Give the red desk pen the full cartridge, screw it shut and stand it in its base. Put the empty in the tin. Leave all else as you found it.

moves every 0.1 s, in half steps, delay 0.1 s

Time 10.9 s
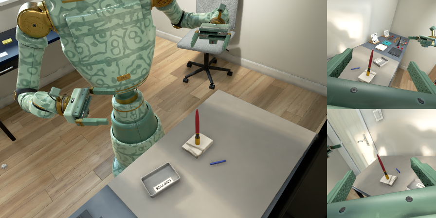C544 R448612381599507492491513401110e344632432 L531604443462507408408500538110e510619550

hold
B501499505
B505498516
B510497532
B514495547
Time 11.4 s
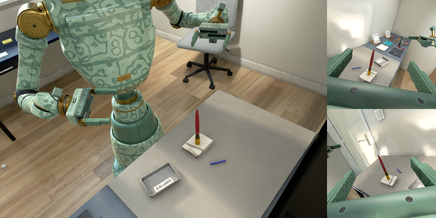C544 R451612380600506495494513401110e345632430 L532604445465507407407500535110e509619551

B517494559
B519493567
B520493570
B520493569
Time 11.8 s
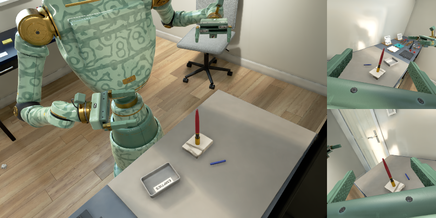C544 R471612377599507513512513402110e356632409 L539604456482507402402500518110e497619556

B519494563
B516495554
B512496542
B508497526
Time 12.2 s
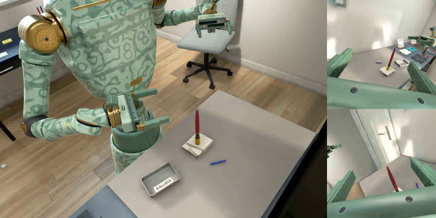C544 R490612378595507531530513405110e373632388 L543604468500508400400500500110e484619559

B503498511
hold
hold
hold
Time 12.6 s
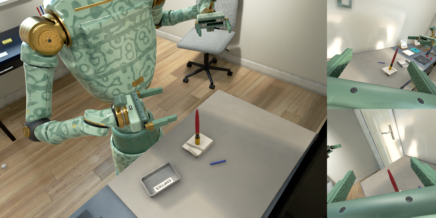C544 R493612379594507534533513406110e377632383 L543604470503507400400500497110e480619559

hold
hold
hold
hold
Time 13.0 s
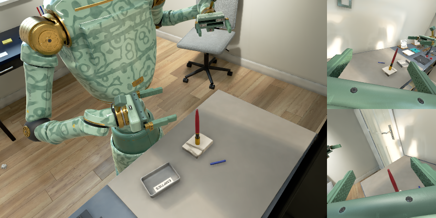C544 R493612379594507534533513406110e377632383 L543604470503507400400500497110e480619559

R500510500e493502489 L500510500e500506500
R500524500e489510480 L500524500e500518500
R499538498e488522476 L502538499e499532498
R501550498e488528478 L501548498e497538497
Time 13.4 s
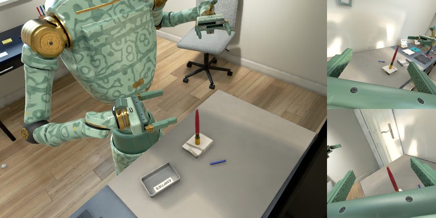C544 R493616379594507534533513406110e376633381 L543608470503508400400500497110e480620559

R502554499e489530482 L499554498e494538493
R501546502e492532486 L500546500e495536495
R498544501e493534487 L501544502e497536495
R498542501e495534487 L500542500e497538495
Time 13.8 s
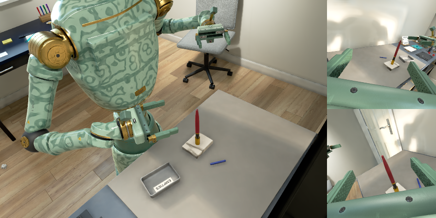C544 R494627379594507533532513406110e374640377 L544619470503507400400500497110e479628558

R500542500501500502500e495534487 L500540500e496538493
R500540500e496532486 L498540501e496536493
R500536500e496532486 L498538501e496534493
R498536501e494530485 L498538501e496536493
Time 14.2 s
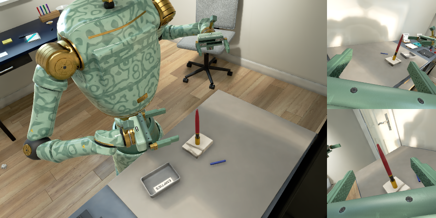C544 R494636379594507534532514406110e373647374 L543628470503507400400500497110e478636556

R498534501e495530483 L500534500e496536493
R499520502499500498500e496524478 L498522501e498532494
Re497508482 Le499516496
hold
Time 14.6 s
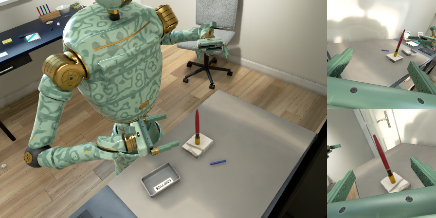C544 R494642379594507533532513406110e372653371 L543634470503508400400500497110e477644555

L499498502
hold
hold
R504496499509502510500 L498504486500504500500
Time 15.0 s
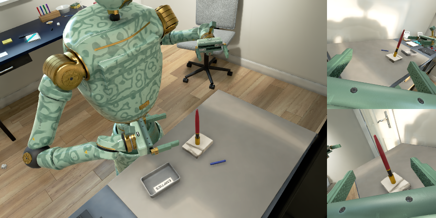C544 R493641379594507533532513406110e371653370 L543634470503507400400500497110e477644555

R507490502520502522460 L492510471502508499460
R512484505535506538460e530498474 L489516449504514499460
R514478505545514554460e554502468 L484522432504520499460
R515474502551522563480 L482524422504524499480
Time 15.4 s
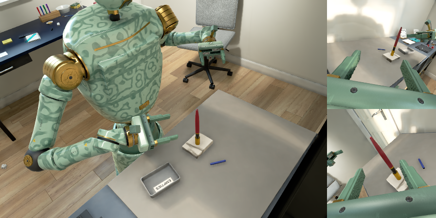C544 R495639380592520533524537410057e375652366 L541637462495509401400501505070e482645555

R517472502556528566500 L480526416504524499500
R517472504556534566500 L478528415504524499500
R516470506552538565500 L478528415504524499500
R514470507550544564500 L478526417504526499500
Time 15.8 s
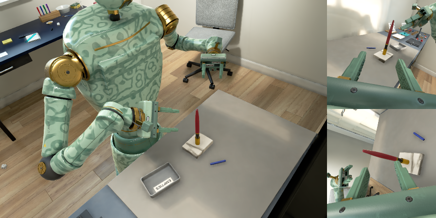C544 R499633380582549528480571433050e393649355 L536642444477511403403501523060e499650552

R514472505545550563500 L478524417504526499500e587524444
R514472505541556562500 L478526415504526499500
R516470506538558560500e605410467 L480526414504524499500
R519472508533562557500e591390468 L480526416504524499500
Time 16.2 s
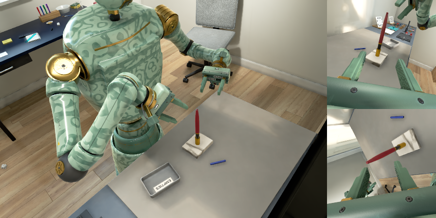C544 R503627382563575521430567475050e418636344 L532648426459514410409501541060e518655540

R519476508527566555500e579386479 L479526419504524499500
R522480507522572554500e577390494 L478524417504526499500
R525484510517574551500e572394506 L479524419504526499500
R530492511511576549500e569400517 L480524423502524499500
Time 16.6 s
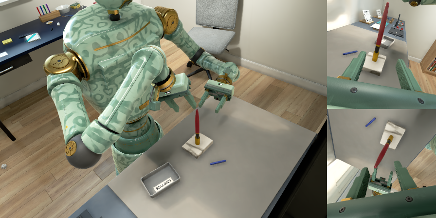C544 R507622383537592512410532528050e436613340 L527654408443516419418500558060e531659521

R530498511505576544500e565410529 L482520432501520498500
R527500509500572539500e561430536 L487512452501514498500
R523502509496562534500e553444538 L491508471502508499500
R517502508496544524500e537462530 L495504487500504500500
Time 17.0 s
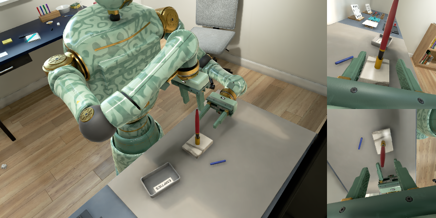C544 R514622385508600503433504574050e451594345 L524658396433518428427500568060e537660504

R509500504497526511500
R502498501
R501500502500502500500
hold
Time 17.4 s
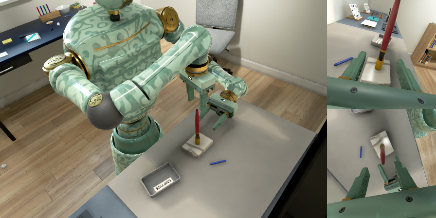C544 R516622386500600500446500584050e456589350 L524658395432517428427500569060e537660501

hold
R499508502 L495502497
R499522502500500500492 L489508490500500500490
R499540504 L479516483
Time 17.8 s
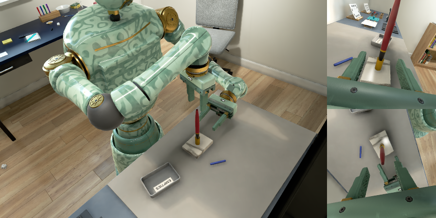C544 R516624386500600500446500584047e456589350 L523659394432517428427500569060e537660501

R499554504 L473518476
R499564504 L468518473
R499566502 L467514469
R499562502 L470510473
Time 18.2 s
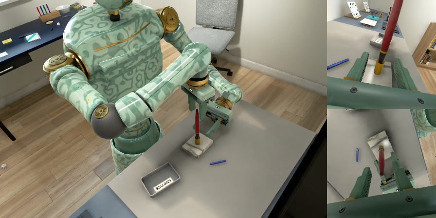C544 R516636387500600500446500584042e456597350 L517663389432517429427500569050e534662498

R498554501 L477506477
R499538502 L486504487
R501522502 L493502496
hold
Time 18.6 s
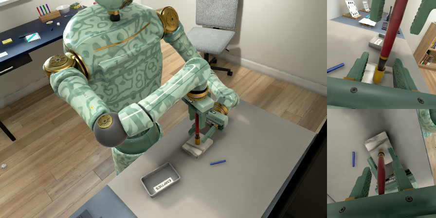C544 R516646387500600500446500584042e455605349 L513664385432517429427500569050e532663494

R498502501
R498500501500498500468 L500498500500500500460
L500498500500500500460
L500500500500500500466
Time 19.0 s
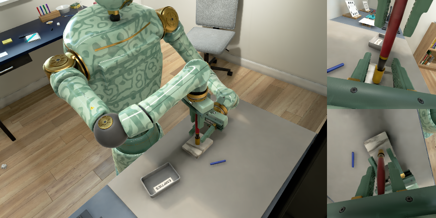C544 R516647387500600500446500584015e455606349 L513664385432517428427500569026e532663494

L500500500
hold
R500498500500500500495
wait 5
R499496502
hold
hold
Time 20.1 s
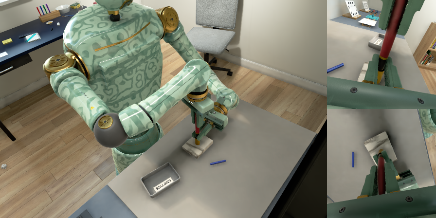C544 R516647387500600500446500584014e455606349 L513664385432517429428500569013e532663494

R498498501500454500500
R498498501500408500500
R498496501500392500500
R498496501500390500500
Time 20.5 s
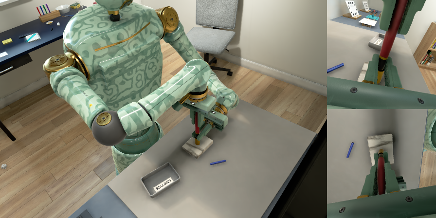C544 R516647387500600500415500553014e455603349 L513664385432517428427500569013e532663494

R498496501500390500500
R498496501500390500500e500478500
R500496500500390500500
R500496500500388500500
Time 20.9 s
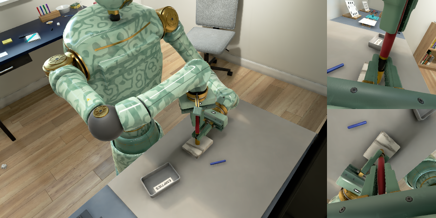C544 R516647387500600500403500474014e455597348 L513664385432517429427500569013e532663494

R498498501500390500500
R498496501500388500500
R498496501500388500500
R501496502500390500500
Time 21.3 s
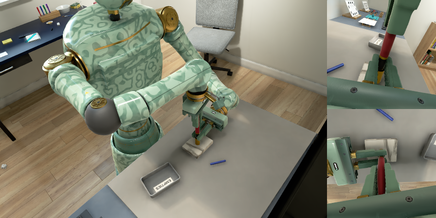C544 R516647387500600500453500411014e454591348 L513664385432517429427500569013e532663493

R501496502502390499500
R498496501502388499500
R498496501502388499500
R498496501502390499500
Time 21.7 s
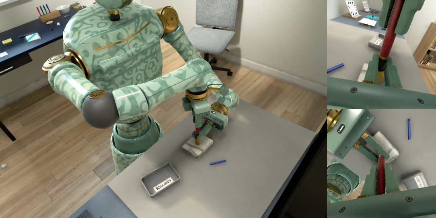C544 R516647387500600500534500406014e455586349 L513664385432517429427500569013e532663494

R501496502502390499500e498490501
R499496502502390499500
R499496502502390499500
R498496501500390500500
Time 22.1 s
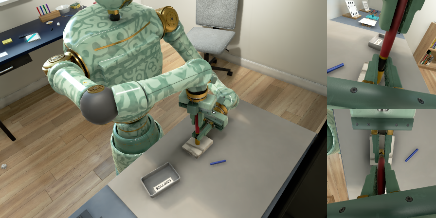C544 R516647387500600500592500461014e454583349 L513664385432517429428500569013e532663494

R499496502500390500500
R498498501500388500500
R498498501501388502500
R498496501501396502500
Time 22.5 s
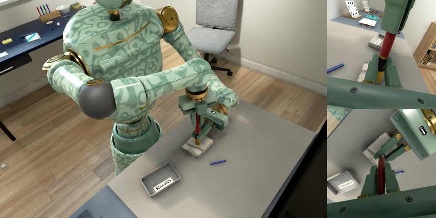C544 R516647387500600500591500541014e454579350 L513664385432517429427501569013e532663494

R499496502500434500500
hold
hold
R500498500502500501500
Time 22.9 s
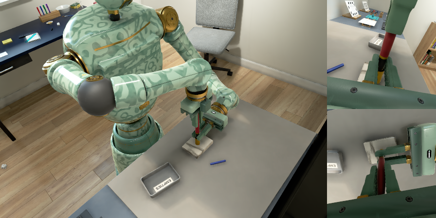C544 R516647387500600499569500573014e455577351 L513664385432517429428501569013e532663494

hold
hold
R499496502500500500513
hold
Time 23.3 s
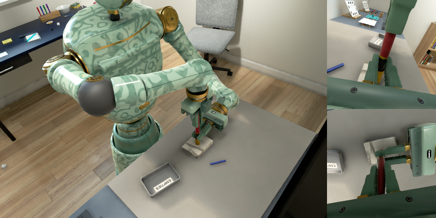C544 R516647387500600500568500573014e455578351 L513664385432517429427500569013e532663493

hold
hold
R500500500500508500500
R500500500500546500500
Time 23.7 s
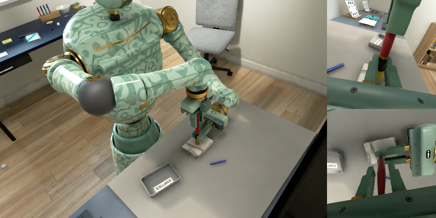C544 R516647387500600500569500573027e455577351 L513664385432517428427500569013e532663493

R498500501500588500500
R498500501500608500500
R500498500500610500500e498518494
R500498500498610501500
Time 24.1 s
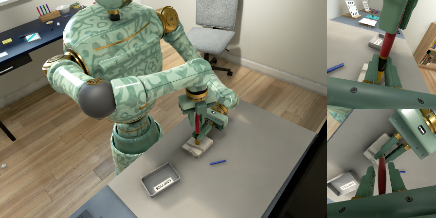C544 R516647387500600500598500518027e455579350 L513664385432517428427500569013e532663493

R498500501498612501500
R498500501499612498500
R500500500499610498500
R500500500500610500500
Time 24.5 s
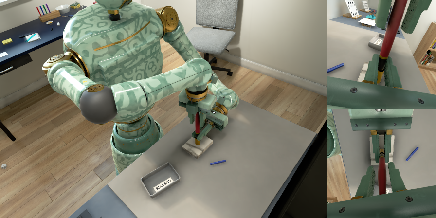C544 R516647387500600500580500440027e454583349 L513664385432517428427500569013e532663493

R500500500500612500500
R500498500500612500500e501528496
R498498501500610500500
R499500502500610500500
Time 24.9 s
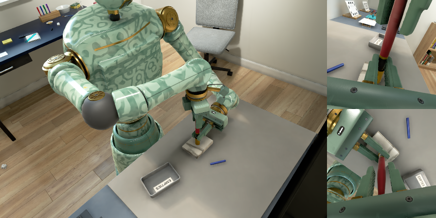C544 R516647387500600501509501400027e454587349 L513664385432517428427500569013e532663493

R499500502498612501500
R501500502498612501500
R500500500500610500500
R500500500500612500500
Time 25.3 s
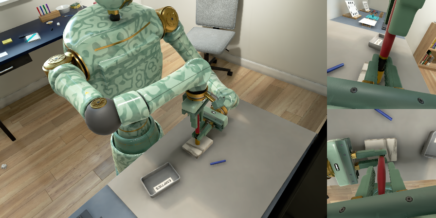C544 R516647387500600500433500425027e455592348 L513664385432517428427500569013e532663493

R498500501500612500500
R501498502500610500500
R500498500500612500500
R500500500500612500500
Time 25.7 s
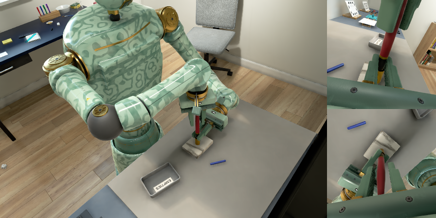C544 R516646387500600500400500499027e455597348 L513664385432517428427500569013e532663493

R498500501500610500500e503534505
R499500502498610501500
R499500502501602502500
R500500500500566500500
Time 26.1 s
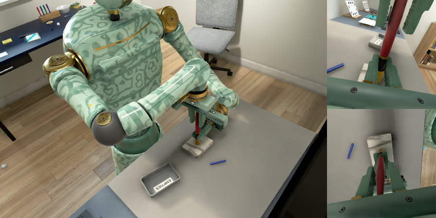C544 R516647387500600500431500572027e455603349 L513664385432517428427500569013e532663493

hold
hold
R500498500500498500483
hold
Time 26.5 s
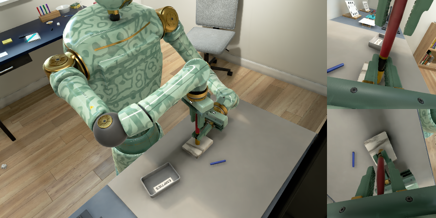C544 R516647387500600500446500584022e455605349 L513664385432517428427500569013e532663493

hold
hold
R499500502500492500495
R499498502500454500500
R498498501500414500500
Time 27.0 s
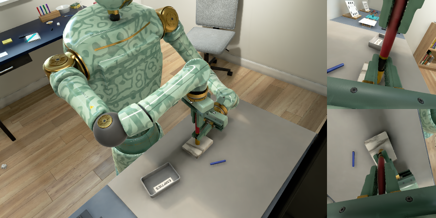C544 R516647387500600500444500583014e455605349 L513664385432517428427500569013e532663494

R498498501500394500500
R498498501500388500500
R498498501500390500500
R498498501500388500500
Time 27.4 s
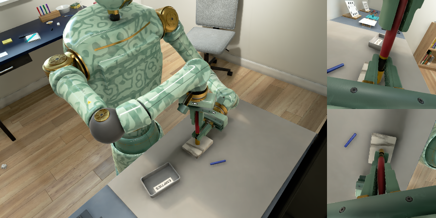C544 R516647387501600500403500526014e455599348 L513664385432517428427501569013e532663494

R498498501498388501500
R498498501498388501500e502478501
R500498500500390500500
R500498500500390500500
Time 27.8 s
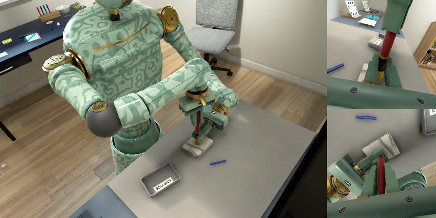C544 R516647387500600500416500446014e454593348 L513664385432517428427501569013e532663494

R500498500500388500500
R499498502500388500500
R498498501500388500500
R498498501502388499500
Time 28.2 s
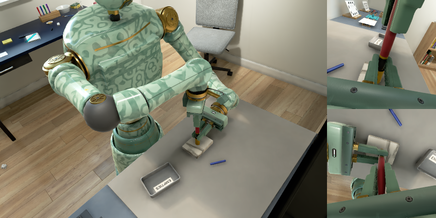C544 R516647387500600500482500402014e455588349 L513664385432517428427500569013e532663493

R498498501502390499500
R499498502502390499500
R499498502500388500500
R499498502500388500500
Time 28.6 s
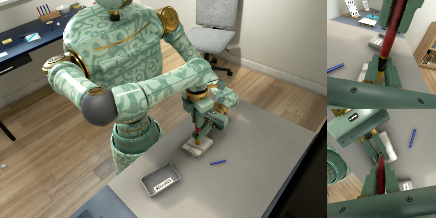C544 R516647387500600500560500420014e454584349 L513664385432518429427500569013e532663493

R498498501502388499500
R500498500502388499500
R500498500501390502500e501496502
R498498501500390500500
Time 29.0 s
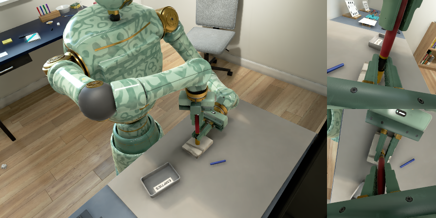C544 R516646387500600500600500491014e454580350 L513664385432518429427501569013e532663494

R498498501500390500500
R498498501500396500500
R500498500500434500500
hold
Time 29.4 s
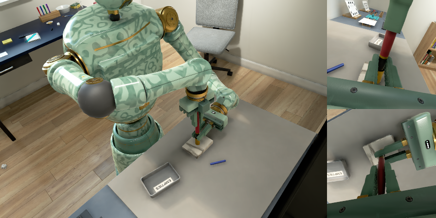C544 R516646387500600500576500565014e454578351 L513664385432518428427500569013e532663494

R498498501500496500500
hold
hold
R498498501500502500513
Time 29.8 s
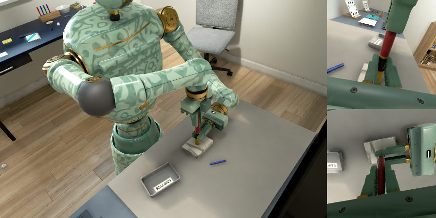C544 R516646387500600500568500573014e454578351 L513664385432518429427500569013e532663493

hold
hold
R501500502
R501500502500506500500
